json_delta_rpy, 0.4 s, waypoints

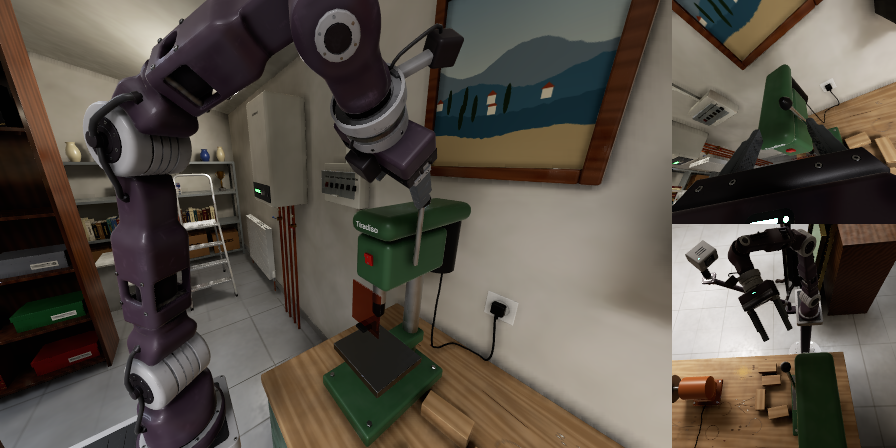R 460 -143 616, 78 38 -50, 14 -88 -45, 75. Camera 164 -384 654, 55 79 -27, 82 -57 0

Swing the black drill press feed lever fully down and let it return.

{"done": true}
